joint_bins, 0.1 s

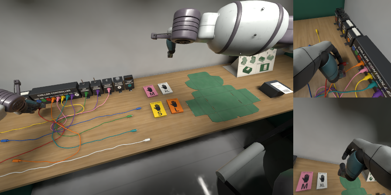R joints 128 76 -102 130 -142 88 -91, 661 -420 369, 29 -19 -94, 77 -53 35, 6, tips 24 40 133, 26 78 136, 9 54 93. L joints 82 50 -71 84 44 -66 124, 880 350 76, 38 -44 -81, -32 -89 33, 0, tips 24 -43 133, 28 -70 135, 9 -56 78. Torso joints 490. Base. Head -27 47. Camera 180 -35 655, 61 -31 -73, -45 -89 0

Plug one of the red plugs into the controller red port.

128 128 128 128 128 128 128 12 128 128 128 128 128 128 128 128 128 132 119 125 113 133 123 131 1 128 128 128 128 128 128 128 128 128 127 128 128 128 128 128
